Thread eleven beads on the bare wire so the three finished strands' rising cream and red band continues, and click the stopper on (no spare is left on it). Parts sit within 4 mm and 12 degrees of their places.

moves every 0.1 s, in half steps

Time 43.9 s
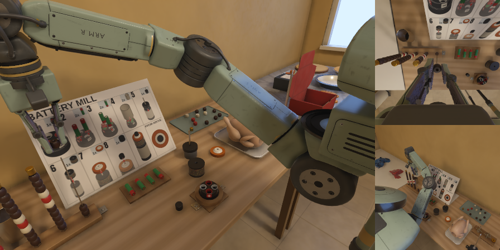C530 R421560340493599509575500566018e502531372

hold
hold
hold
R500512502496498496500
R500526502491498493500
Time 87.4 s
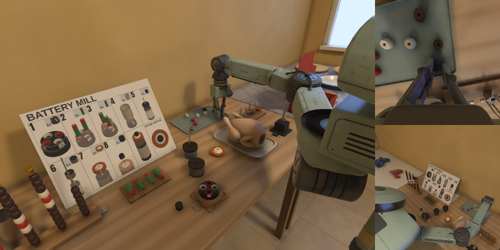C530 R532621482500600500590500544018e592568415

R498472496
R486452481
R470440461
R453442441500498502500
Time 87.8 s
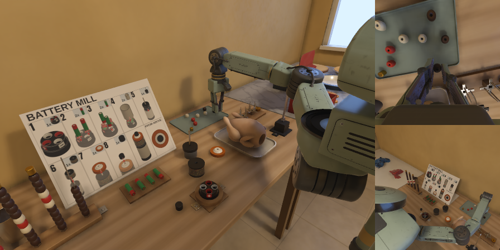C530 R527611476500600500590500544018e592564414

R443448424
R439458418500496500500
R434464413502496500500
R434470413502496502500
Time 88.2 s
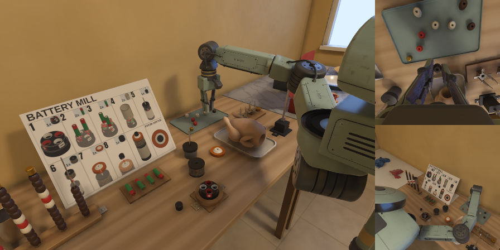C530 R514603459500600502588499547018e591558413

R432472411500494502500
R432474411500494502500
R432474413500496502500
R434474411500496502500
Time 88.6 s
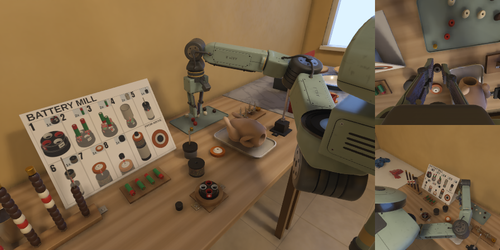C530 R500597441498600503587500550018e587554413

R434472413500494502500
R434472413500494500500
R432470411500494502500
R432470413500496502500
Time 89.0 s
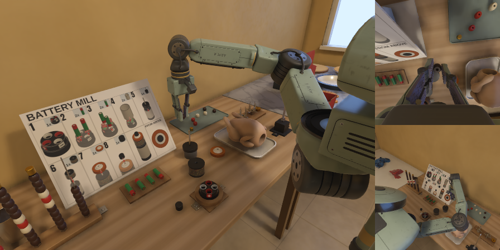C530 R486591423497600504585500553018e577549414

R434470415500496502500
R434468413500496502500
R434466415502494502500
R434464413502494502500
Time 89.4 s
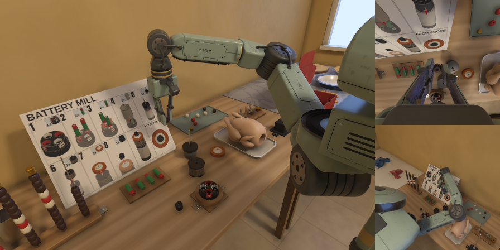C530 R472584405497600506583500556018e564544412

R434464413
R434466413500496502500
R432466411500494502500
R432466413502494502500
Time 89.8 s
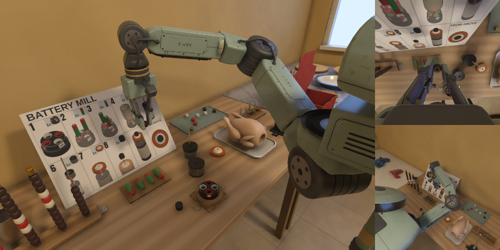C530 R458577387496600506581500559018e547538408

R434468415502496502500e414494469
R434468415500496504500e414500467
R434470415500494502500e419492459
R434468413502494502500e419480445
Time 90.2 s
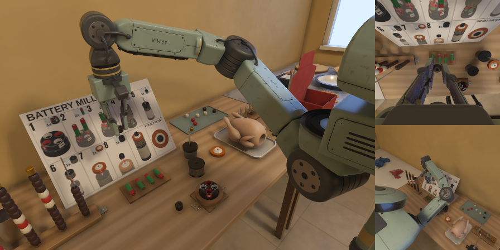C530 R444570370495600507579500562018e530536400

R434468411502494502500
R434468413502496504500
R434470415502496504500
R436472417500496504500
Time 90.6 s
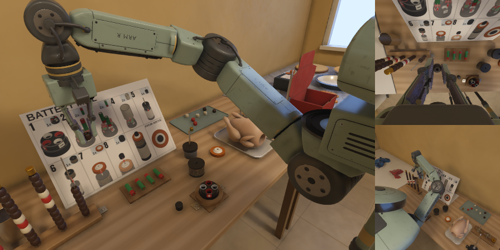C530 R430564352493599509577499564018e513532386

R443474424500496502500
R455480443500496502500
R470486461502496502500
R481492478
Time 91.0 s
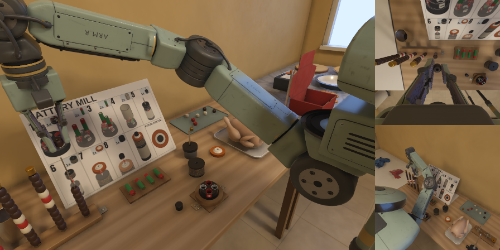C530 R422560341493599509575499566018e503531374

R491496487
hold
hold
hold
R500510500496500498500
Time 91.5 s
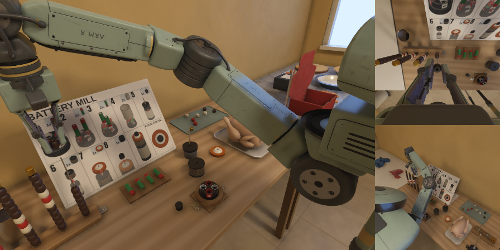C530 R421560340492599509575500566018e502531372

R500520500491500493500
R498532502487500489500
R496536502487500487500
R498532502491500491500
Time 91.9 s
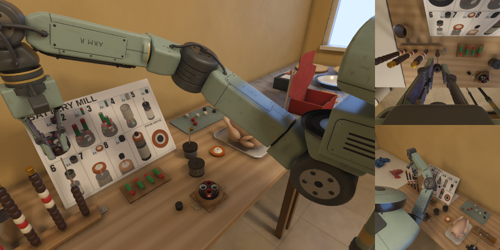C530 R421565341498600502575500566018e500535373

R500528500
R502534500
R500548500
R500566500
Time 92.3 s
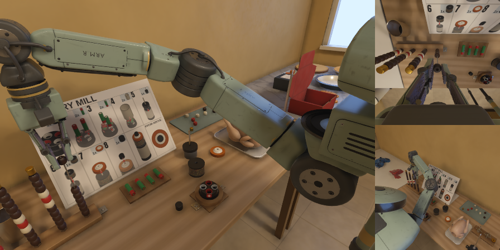C530 R421573340500600500575500566018e499539376

R500574500
R500572500
R500564500
R500544500
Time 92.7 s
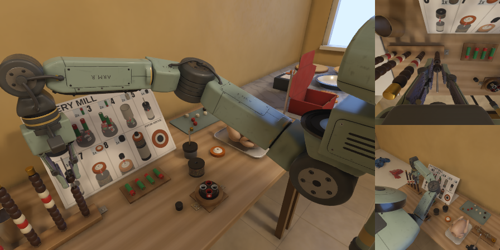C530 R421587340500600500575500566018e499545381

R500526500500500500510
R500510500
R500504500
hold
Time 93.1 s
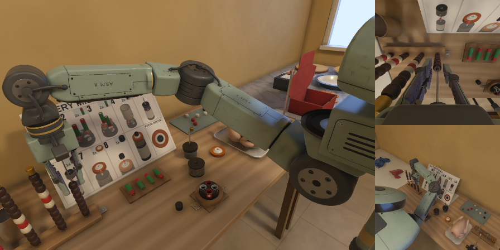C530 R421591340500600500575500566028e499547382

hold
hold
R509498491
R522498477
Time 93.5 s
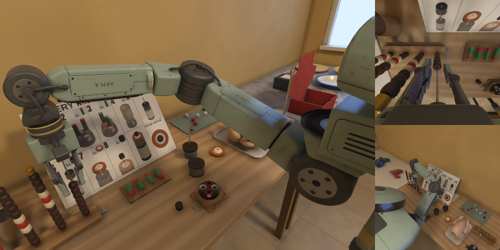C530 R422591339500600500575500566028e499547382

R542496459
R562496445
R583498453
R596500473
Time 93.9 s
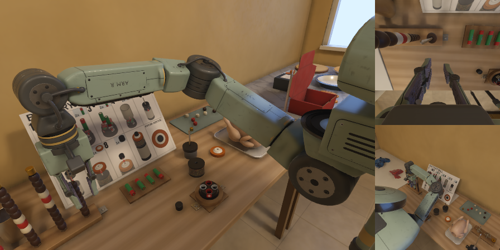C530 R436591330500600501575500566028e503544385

R598504515
R592508552e580494568
R576512582498502498500
R563512596
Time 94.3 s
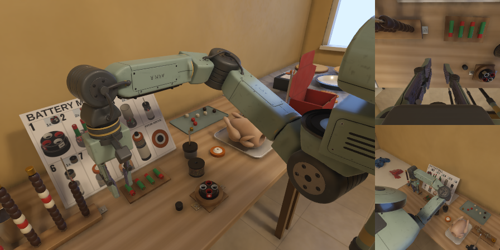C530 R453592341499600500576501565028e519543398

R554512607500502498500
R549508611
R545504614500502498500
R545502612500502498500
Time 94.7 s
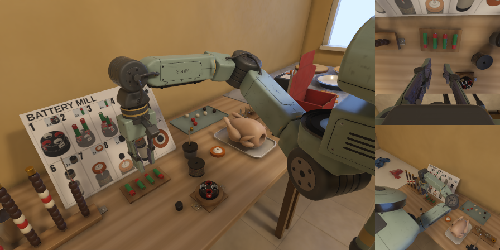C530 R464594363500600499576501565028e537548409

R543500612
R538496610502502500500
R537490613
R534488611
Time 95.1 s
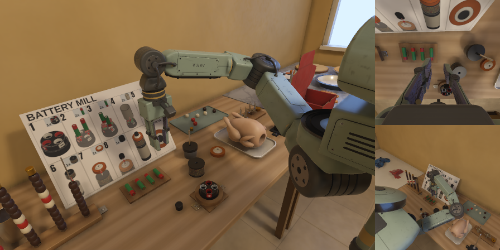C530 R472592386499600500577501564028e554552414

R533484613500502498500
R531482613e554484498
R529484614502504500500e551470492
R529488614e542478493
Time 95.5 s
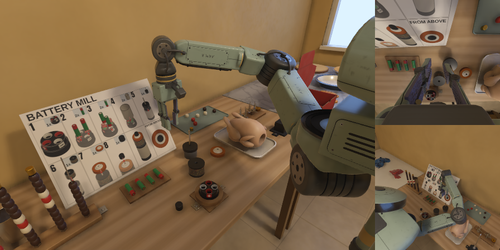C530 R479589409500600499578501562028e565550415

R530500611
R533510613
R532520609500502500500
R532526611
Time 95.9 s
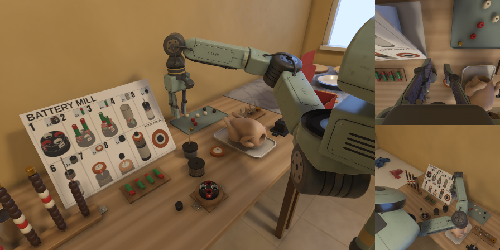C530 R486591432500600499579501562028e571552415

R532534607502502500500
R534538605
R533542601502502500500
R533546601
